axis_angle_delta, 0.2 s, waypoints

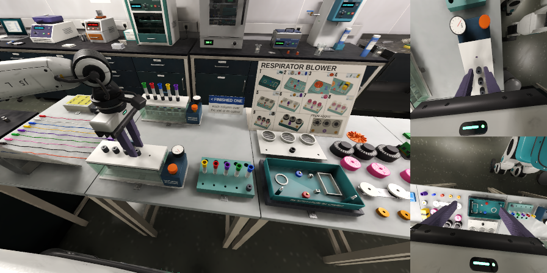R 320 -380 367, 0 0 -100, 0 100 0, 128. L 417 289 143, 0 1 -100, -100 -2 0, 32. Base. Head 9 46. Camera 150 13 516, 69 11 -71, 16 -99 0

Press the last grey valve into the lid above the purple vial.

right position: 0.0 0.0 -0.1
left position: -0.1 -2.3 3.2
base: 0.0 0.0 0.0
head: 0.1 0.0
